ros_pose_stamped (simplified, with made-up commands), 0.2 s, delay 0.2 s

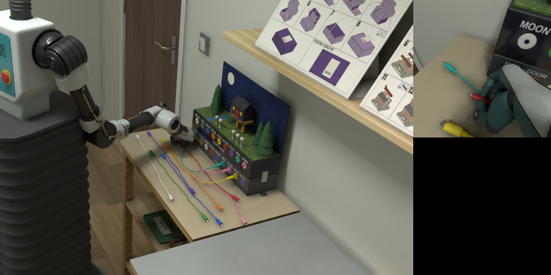R 579 -188 -1, 19 40 -90, 91 -41 1, 0, tips 18 33 107, 19 54 109, 7 43 67, -10 40 60, -21 40 54. Base. Camera -940 -1380 1067, 72 50 -47, 60 -79 8
pose: {position: {x: 0.5788, y: -0.1877, z: -0.0009}, orientation: {x: -0.817, y: -0.529, z: -0.192, w: 0.121}}
gripper: {position: 0.0003}
thumb: {thumb_x: 0.0180, thumb_y: 0.0333, thumb_z: 0.1070}
index: {index_x: 0.0187, index_y: 0.0539, index_z: 0.1089}
middle: {middle_x: 0.0069, middle_y: 0.0433, middle_z: 0.0669}
ring: {ring_x: -0.0100, ring_y: 0.0402, ring_z: 0.0595}
little: {little_x: -0.0214, little_y: 0.0398, little_z: 0.0540}
base: {forward: 0.0000, left: 0.0000, turn_left: 0.000}

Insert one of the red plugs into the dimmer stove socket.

pose: {position: {x: 0.5721, y: -0.2018, z: 0.0296}, orientation: {x: -0.849, y: -0.478, z: -0.196, w: 0.111}}
gripper: {position: 0.0000}
thumb: {thumb_x: 0.0185, thumb_y: 0.0439, thumb_z: 0.1010}
index: {index_x: 0.0213, index_y: 0.0415, index_z: 0.1011}
middle: {middle_x: 0.0069, middle_y: 0.0433, middle_z: 0.0634}
ring: {ring_x: -0.0099, ring_y: 0.0418, ring_z: 0.0564}
little: {little_x: -0.0215, little_y: 0.0412, little_z: 0.0511}
base: {forward: 0.0003, left: -0.0001, turn_left: 0.000}
